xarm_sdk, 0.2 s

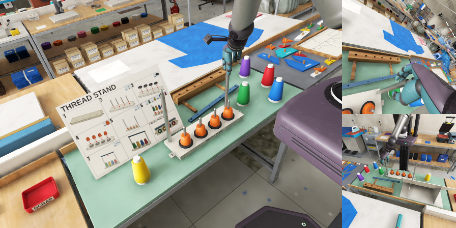R 525 -11 220, -2 -1 -100, 87 -50 -1, 29, tips 15 25 124, 23 69 125, 6 69 125, -10 40 66, -22 39 60. Base. Camera -110 528 690, 71 -29 -64, -46 -88 -11
arm.set_servo_cartesian([524.5, -11.0, 220.1, -179.3, 0.8, 60.1])
arm.set_gripper_position(258)
arm.move_thumb(15.4, 24.8, 124.4)
arm.move_index(23.5, 68.8, 125.1)
arm.move_middle(6.3, 69.1, 125.1)
arm.move_ring(-9.8, 39.8, 65.8)
arm.move_little(-21.6, 38.7, 59.9)
base.move(0.0, 0.0, 0.0)

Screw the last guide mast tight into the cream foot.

arm.set_servo_cartesian([525.6, -10.6, 221.6, -179.9, 0.4, 83.5])
arm.set_gripper_position(256)
arm.move_thumb(15.5, 24.4, 124.1)
arm.move_index(23.3, 69.5, 125.1)
arm.move_middle(6.3, 69.3, 125.3)
arm.move_ring(-9.8, 39.8, 65.9)
arm.move_little(-21.3, 38.6, 59.2)
base.move(0.0, 0.2, 0.0)
